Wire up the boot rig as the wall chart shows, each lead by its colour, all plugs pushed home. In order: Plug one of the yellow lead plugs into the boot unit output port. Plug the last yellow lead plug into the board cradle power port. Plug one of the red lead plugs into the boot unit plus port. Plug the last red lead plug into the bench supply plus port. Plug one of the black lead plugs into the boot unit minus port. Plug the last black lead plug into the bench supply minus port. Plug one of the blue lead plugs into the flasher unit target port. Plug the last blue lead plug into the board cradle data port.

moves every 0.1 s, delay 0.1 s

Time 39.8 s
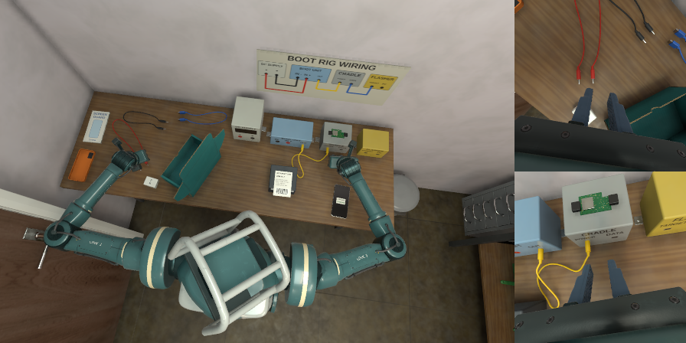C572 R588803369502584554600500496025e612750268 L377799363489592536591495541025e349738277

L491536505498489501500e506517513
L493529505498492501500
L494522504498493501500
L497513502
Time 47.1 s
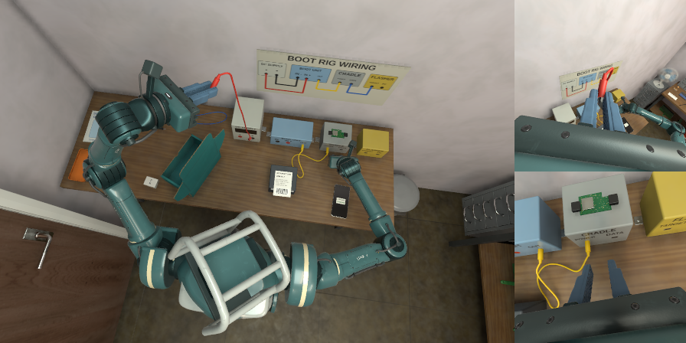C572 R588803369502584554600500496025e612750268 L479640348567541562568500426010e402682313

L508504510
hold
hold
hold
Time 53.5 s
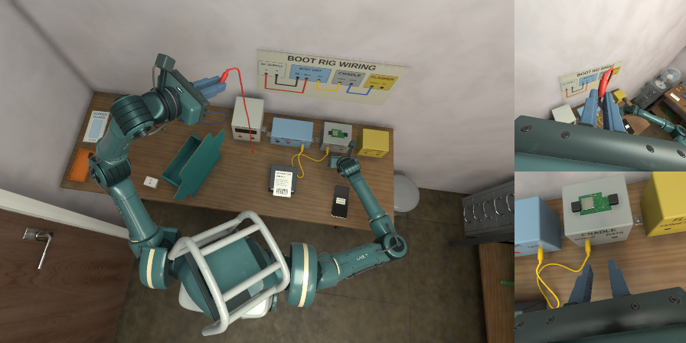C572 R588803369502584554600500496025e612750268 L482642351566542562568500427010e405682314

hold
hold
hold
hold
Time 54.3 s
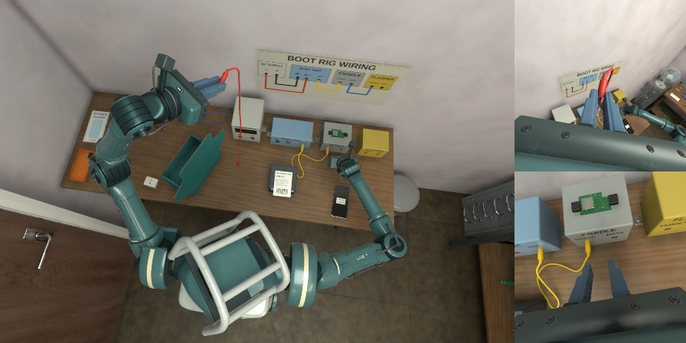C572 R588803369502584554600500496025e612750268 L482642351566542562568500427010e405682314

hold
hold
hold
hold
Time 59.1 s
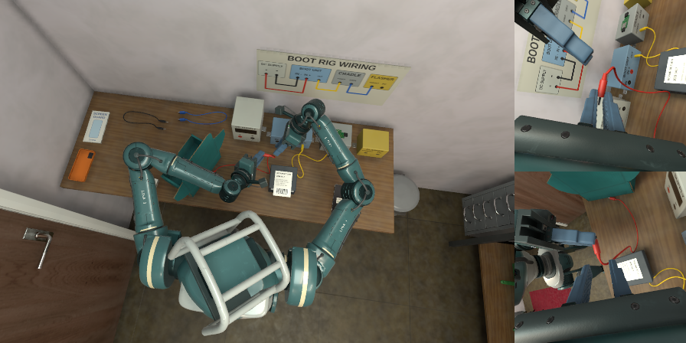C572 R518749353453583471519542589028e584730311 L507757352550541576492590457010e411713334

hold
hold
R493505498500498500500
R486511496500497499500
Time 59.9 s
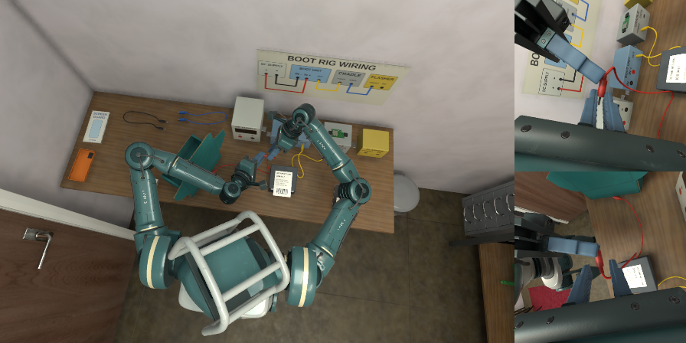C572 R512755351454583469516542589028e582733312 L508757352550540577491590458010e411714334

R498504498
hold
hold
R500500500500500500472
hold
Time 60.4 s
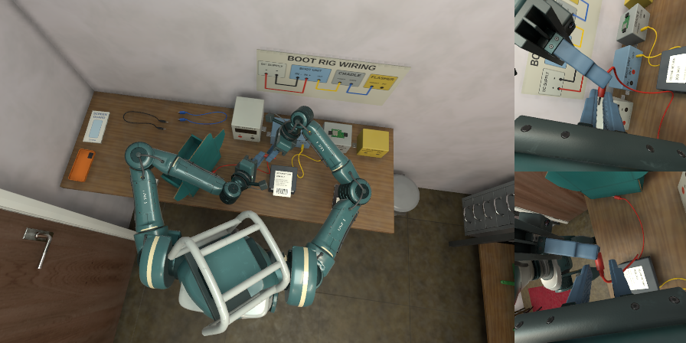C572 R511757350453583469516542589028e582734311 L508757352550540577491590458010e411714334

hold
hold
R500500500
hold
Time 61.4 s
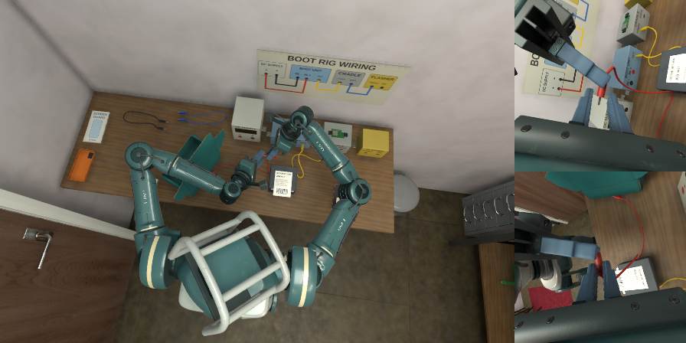C572 R511757350453583469516542589010e582734311 L508757352550540577491590458024e411714334

L493499497496499499500
L481496491489497497500
R507500499501502500500 L472493489483495496500
R521499498502505499500 L468491492479495495500e460491484
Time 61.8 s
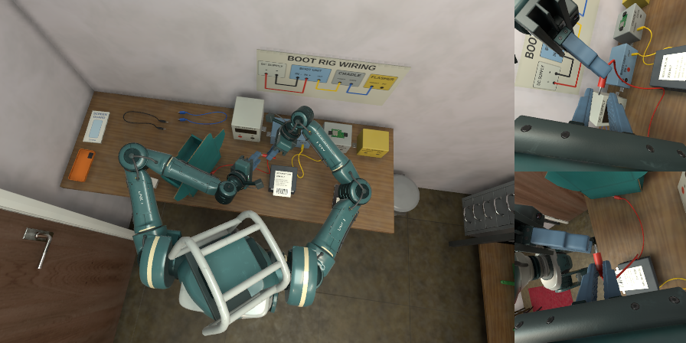C572 R512757350453583469516542589010e582734311 L502756350549547573495585448024e407714333

R529492504503512497500 L468490495477495495500
R527480518504519495500 L467491494476494495500
R521485528504522494500 L463491491476494495500
R517507532505523494500 L460491488476494495500
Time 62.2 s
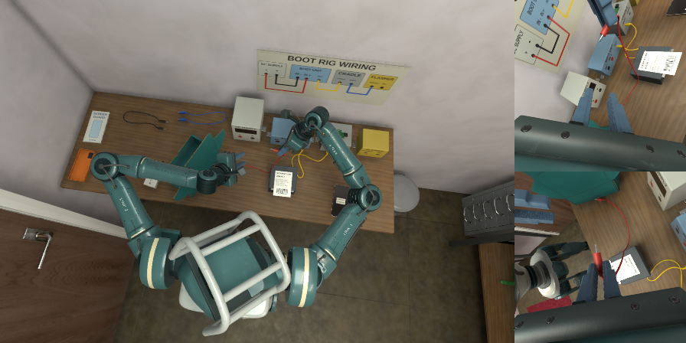C572 R523752357453587486541535584010e589730306 L486751346548568555508559420024e384711322

R513527527505523495500 L459491485477494495500
R510537518505524495500 L459491483477494495500
R507543511506524494500 L459492484477495496500
R505550508506525493500 L461491488477495496500e472508470
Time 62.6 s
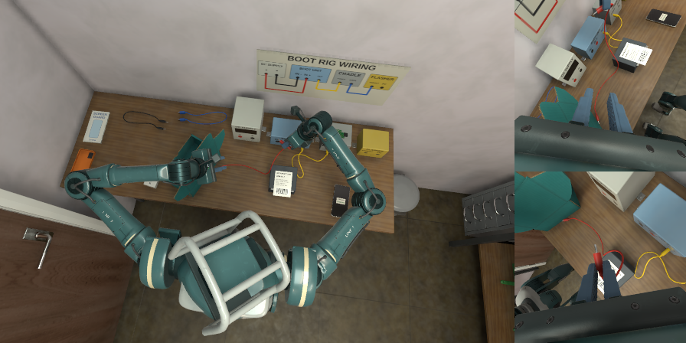C572 R528764365458590506567527569010e593733303 L470747340549579537519532407024e371714312

R505553508506525493500 L466491492479495496500
R506555508505525494500 L471491494482495497500
R506554507505525494500 L479495495487497498500
R506553507506525494500 L491498498494499499500
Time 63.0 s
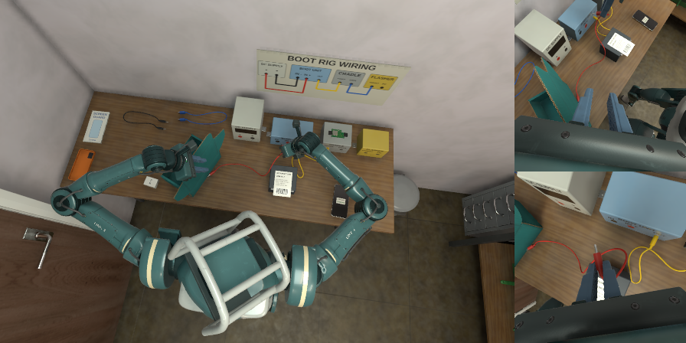C572 R530787368473592527590515541010e597740299 L456743337552583517527503404024e361718301

R506550508506525493500 L498500500
R507545509506525494500e489515508
R507539511505522494500
R506533513504517495500
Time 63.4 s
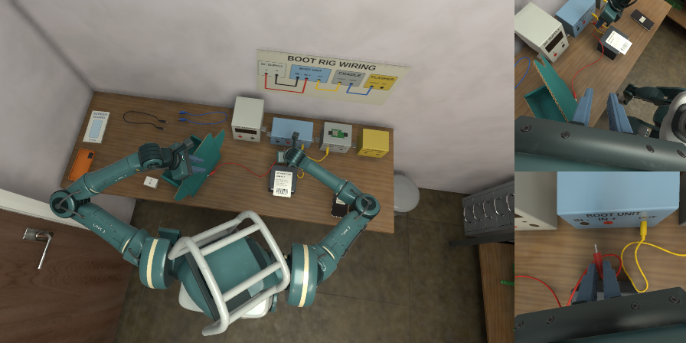C572 R532808372493591541600505507010e594747300 L455743336553584515527500404024e360719299

R505526514503513497500 L500500500
R505519515503511498500
R504512511502507498500
R502505505
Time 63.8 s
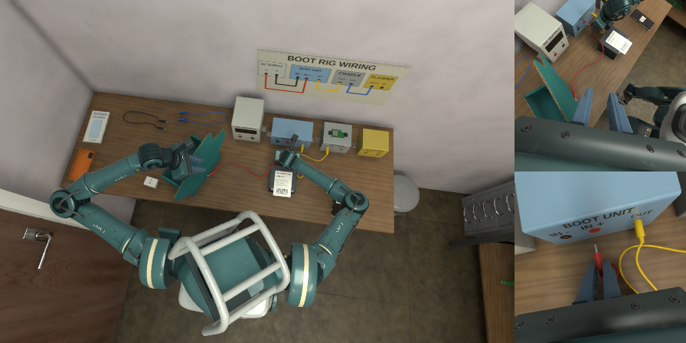C572 R534818378505589545599500488010e587753304 L455743336552584515527500404024e360719299

hold
hold
R501501505497501501500
R501502509495501501500
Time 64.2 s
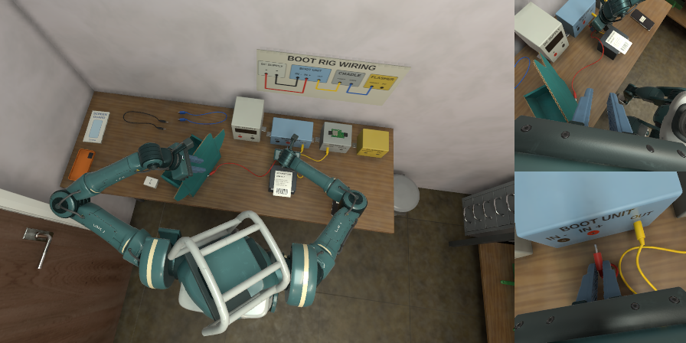C572 R534819379506589545599500487010e586754305 L455743336552584515527500404024e360719299

R500501509496500501500
R501500507
R501500506
R500500506
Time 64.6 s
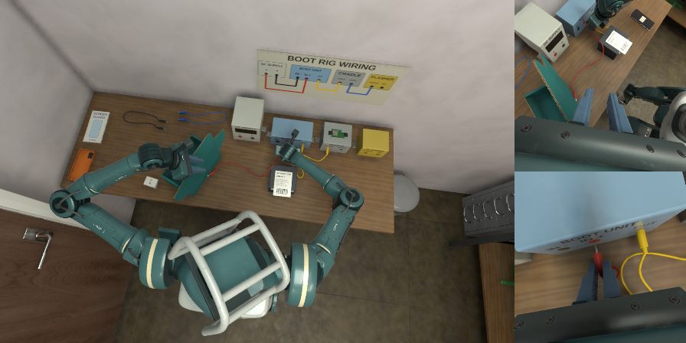C572 R535819383506591540599500486010e584754307 L455743336552584515527500404024e360719299

R501500506
R501500505
R501499504
hold
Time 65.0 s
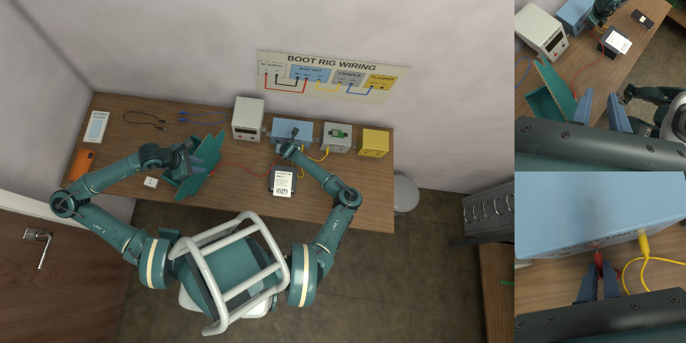C572 R535820385506592540599500486010e582754308 L455743336552584515527500404024e360719299

hold
R501499505
R501499508
R501499510
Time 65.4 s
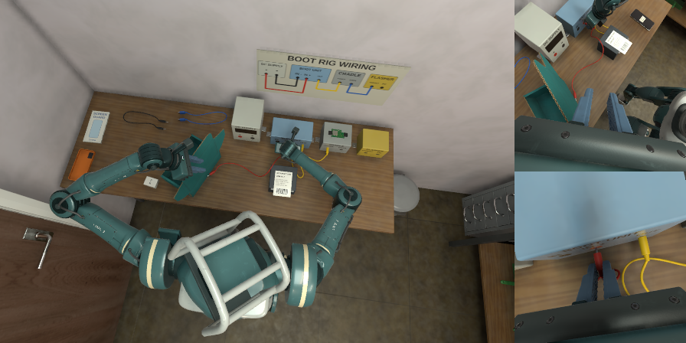C572 R535819386506592540599500486010e582754309 L455743336552584515527500404024e360719299

R501499510
R502499511
R502499512
hold
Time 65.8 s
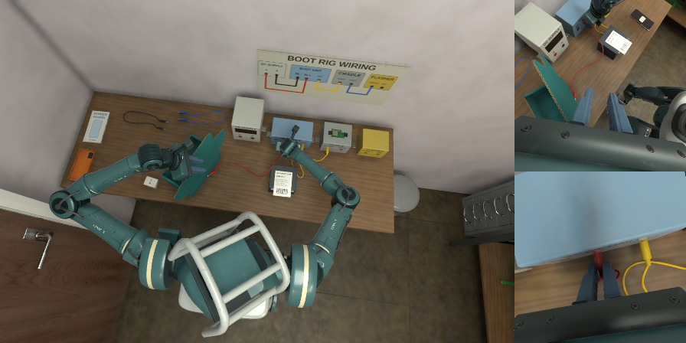C572 R535820387506592539599500486010e580754310 L455743336552584515527500404024e360719299

hold
R501498505
R500498502
R500498499
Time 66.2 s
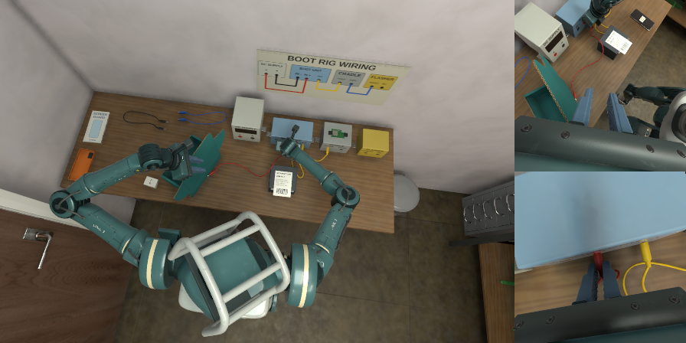C572 R535820387506592539599500486010e580754310 L455743336552584515527500404024e360719299

R499498497
hold
hold
R500499499
R500499499500500500500
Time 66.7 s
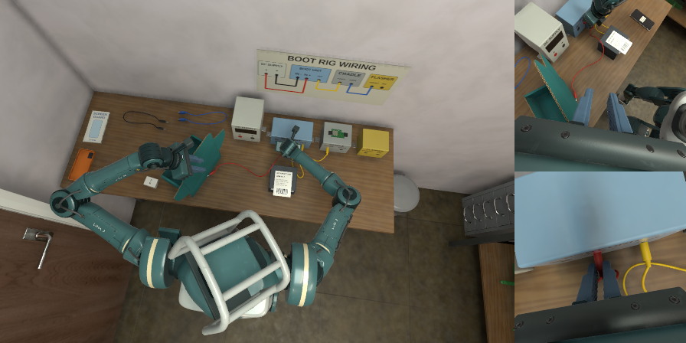C572 R535820387506591541599500486010e581754309 L455743337552584515527500404024e360719299

hold
hold
R500500500
hold
hold
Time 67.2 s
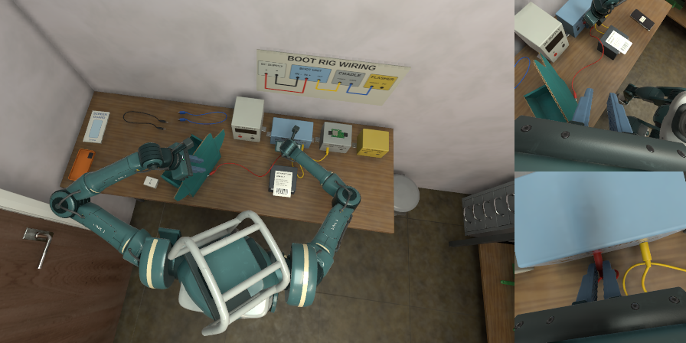C572 R535820387506591541599500487010e581754309 L455743336552584515527500404024e360719299

hold
R500500500500500500515
hold
hold
hold
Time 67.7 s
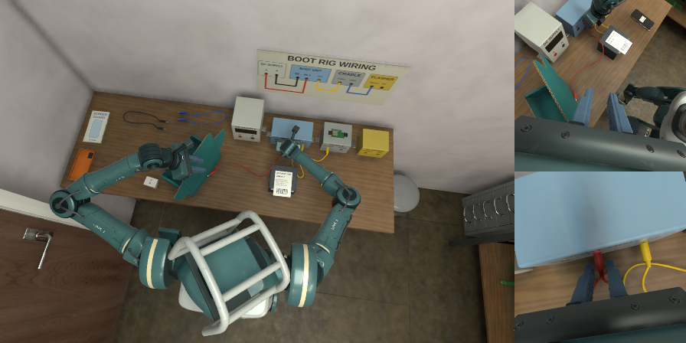C572 R535820387506591541599500487025e581754309 L455743336552584515527500404024e360719299

R500500499500500500509
R499491495
R498476488499500500500
R491466484499493500500
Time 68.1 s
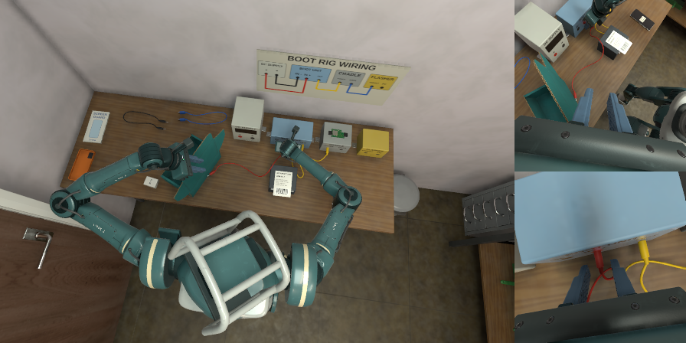C572 R535817386506591541599500487034e582754309 L455743336552584515527500404024e360719299

R483465482500482501500
R474474485501476501500
R468489490501474501500
R462502494501474501500
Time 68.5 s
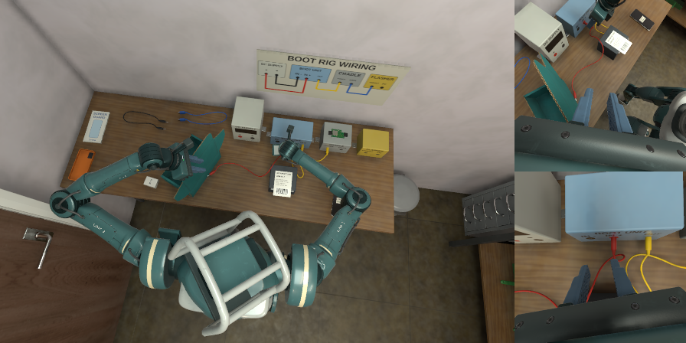C572 R527804379494591541599501513034e587748306 L455743336553584515527500404024e360719299

R456507495501473501500
R453509495501473501500
R451510495500474501500
R449512494500474501500e475505514
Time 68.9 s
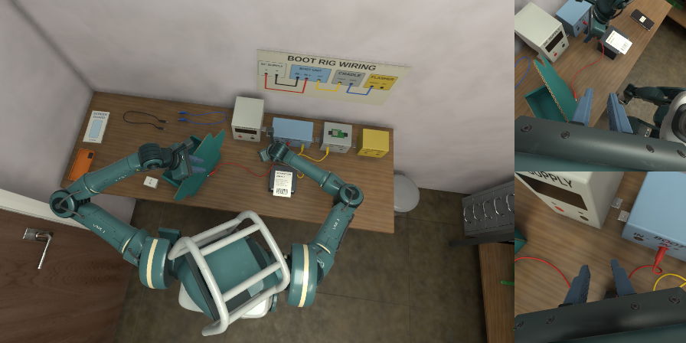C572 R508807376477590537586501551034e582750310 L455743336552584515527500404024e360719299

R449511493501473501500
R451511493501473501500
R454512493501474501500
R458513494501474501500
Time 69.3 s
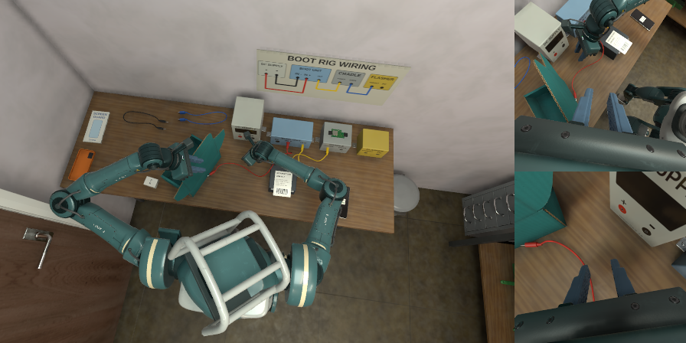C572 R486812373463590525559501581034e570753316 L455743336552584515527500404024e360719299

R465514494501474501500
R472517495501477502500
R478520496501482501500
R486520497501487500500
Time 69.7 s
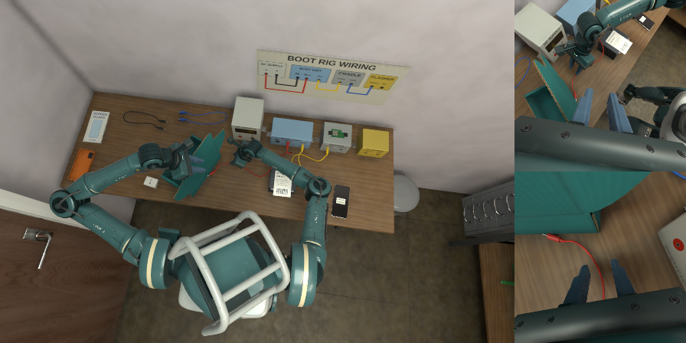C572 R472819370455588512527501596034e557758319 L455743336552584515527500404024e360719299

R493519498501489500500
R498515499500493501500
R500510500
R501505500
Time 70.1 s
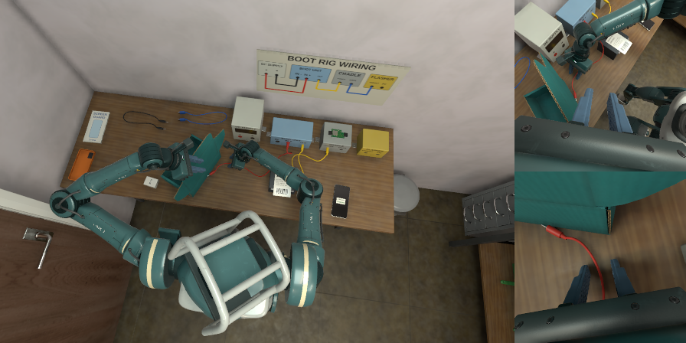C572 R469826370453588506514500599034e551762318 L455743336552584515527500404024e360719299

R500502500501500500466
hold
hold
hold
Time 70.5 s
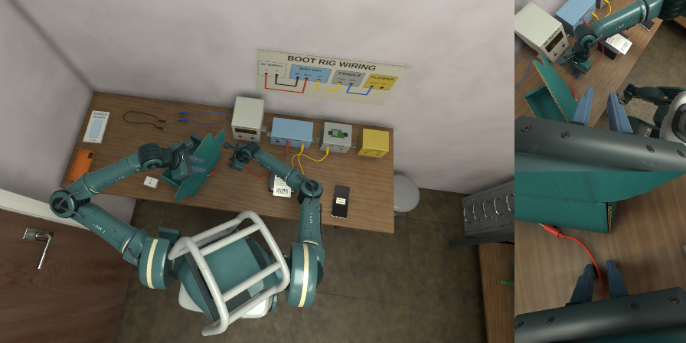C572 R469827370453588507514499599017e551763318 L455743336552584515527500404024e360719299

hold
hold
hold
R503492496
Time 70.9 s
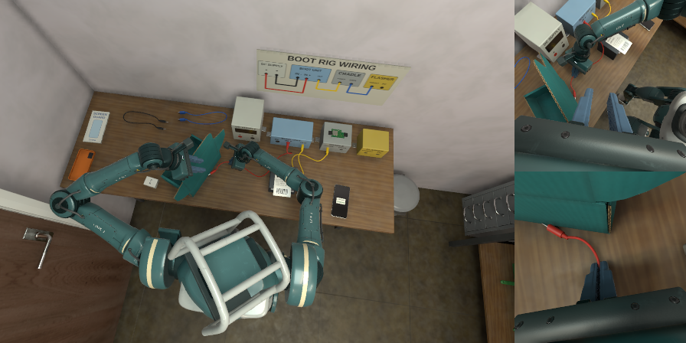C572 R469827370453588507514499599003e551763318 L455743336552584515527500404024e360719299

R506481489
R511479478
R517485465
R521492459
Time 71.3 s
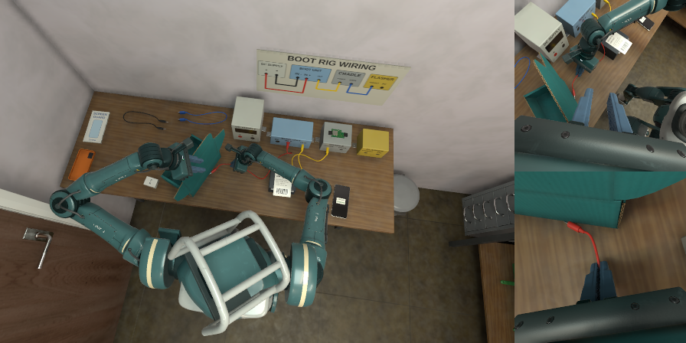C572 R472820362453588507514499599003e558760317 L455743336553584515527500404024e360719299

R520498459
R517504463
R515509469499500499500
R512514477
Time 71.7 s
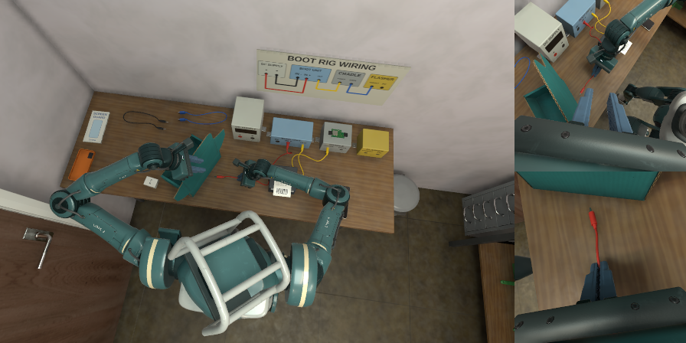C572 R481820346453588507514499599003e574759312 L455743336553584515527500404024e360719299

R507518486500500500522
R503514494
hold
R500501500
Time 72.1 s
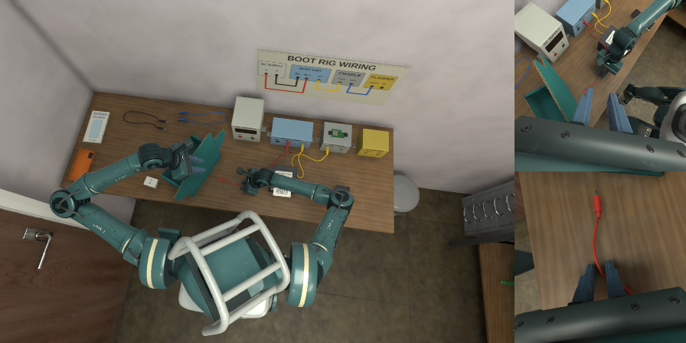C572 R484826340453588507514499599022e578762308 L455743336553584515527500404024e360719299

hold
hold
hold
R499487501
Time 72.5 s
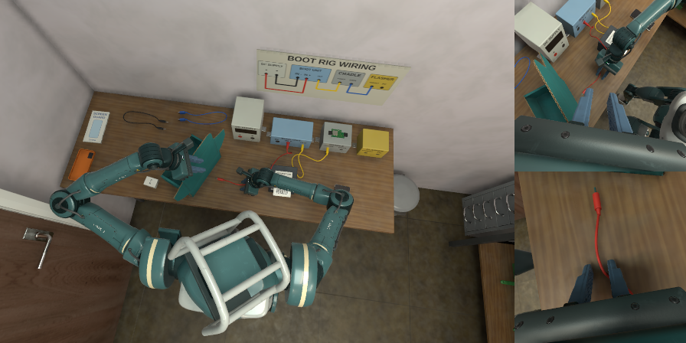C572 R484826340453588507514499599025e578762308 L455743336552584515527500404024e360719299

R495474503500501501500
R486469507500502502500e494485510
R475473511500502503500
R468486513500501503500
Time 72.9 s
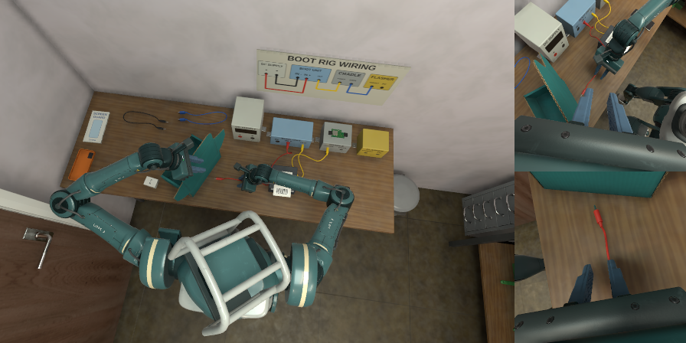C572 R479815342452587508516500599025e577758310 L455743336552584515527500404024e360719299

R467500513500501502500
R471509511501502502500
R477514509
R483516506501501502500
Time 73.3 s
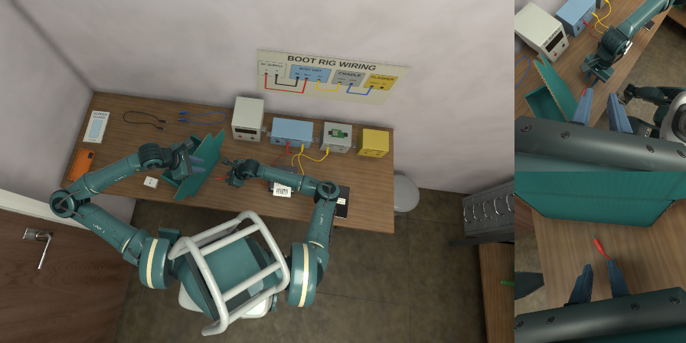C572 R466816347449586509518500598025e566759315 L455743336552584515527500404024e360719299

R488515503
R494510501
hold
hold
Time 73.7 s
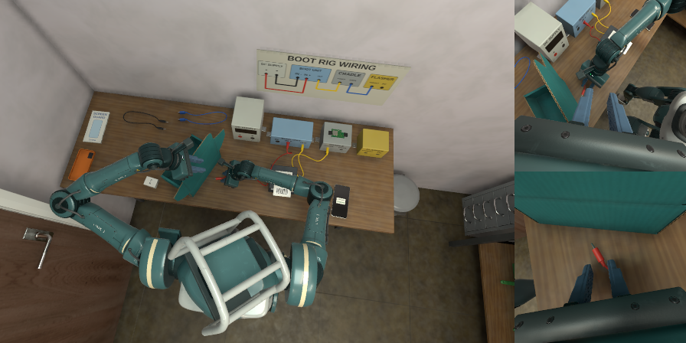C572 R462821349448585510518500598025e560763316 L455743336552584515527500404024e360719299

hold
R499500501500495500500
R497500501499489500500
R495500501499486500500
R495500501500485500500
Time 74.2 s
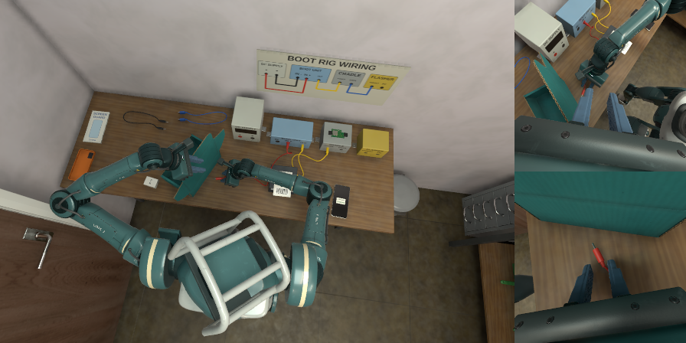C572 R461821349447585506511500599025e559763316 L455743336552584515527500404024e360719299

R496500501500486501500
R496501501499487500500
R494505500499492500500
R492507500500497500500
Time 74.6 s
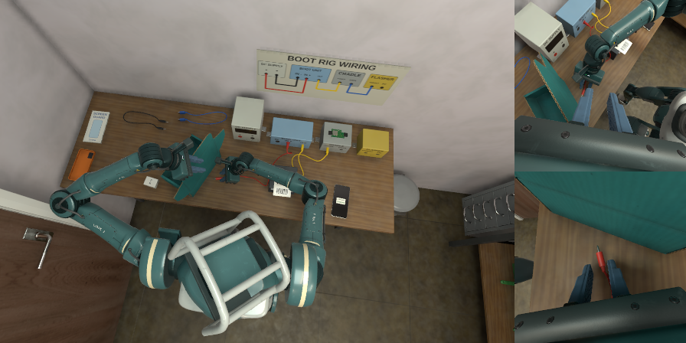C572 R459821350447585494490500599025e554763317 L455743336552584515527500404024e360719299

R493510499
R495511499
R498510500
R500508500
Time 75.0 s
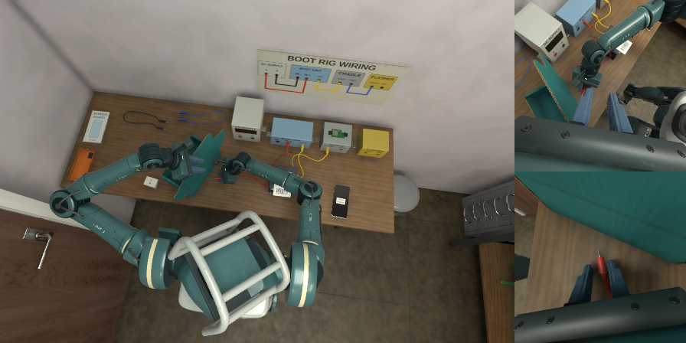C572 R456825349447585493487500599025e550765317 L455743336552584515527500404024e360719299

hold
R500502499500500500476
hold
hold
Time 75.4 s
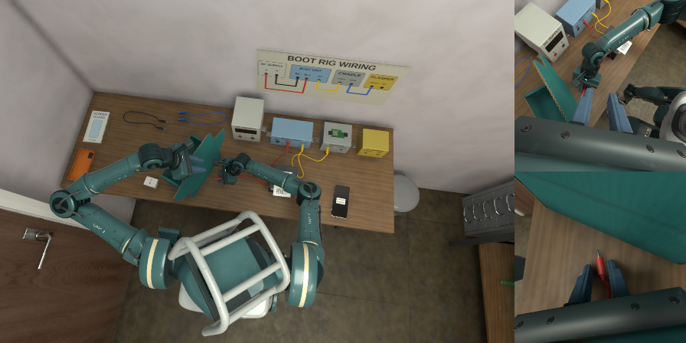C572 R456827350447585493487500599023e550766317 L455743336552584515527500404024e360719299

hold
hold
hold
R500500499499501500500
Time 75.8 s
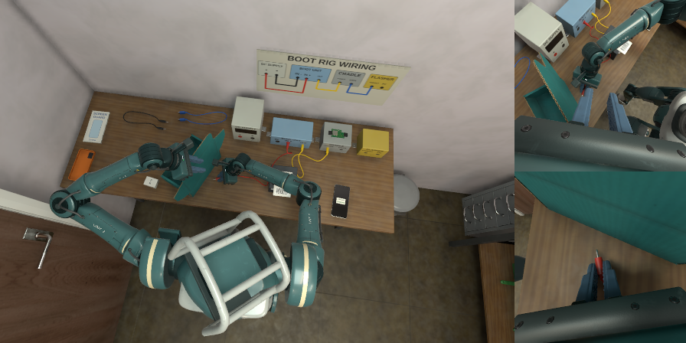C572 R456827349447585493487500599011e550766317 L455743336552584515527500404024e360719299

R500489500499504500500
R500477502498509501500
R503472507497516503500
R506476512496522505500
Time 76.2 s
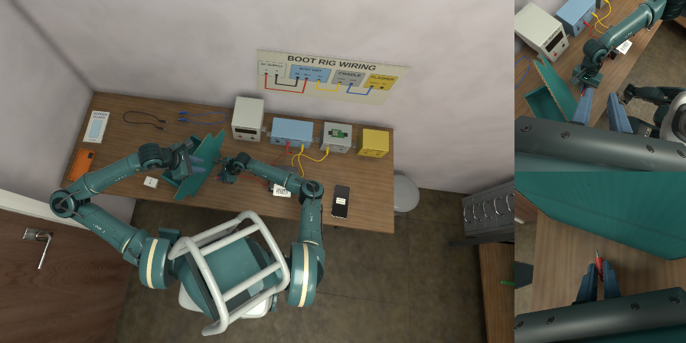C572 R456821350446584496497502600011e552764317 L455743336553584515527500404024e360719299

R508484516496525505500
R509492517496526505500
R509496517496527505500
R510497517495526505500
